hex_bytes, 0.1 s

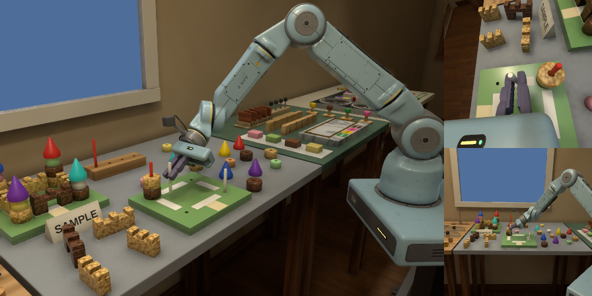R -121 344 806, -49 54 -68, -81 -1 58, 6. Camera 439, 0 33 95, 100 -1 0

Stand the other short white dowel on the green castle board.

8027DC805800800800FFF
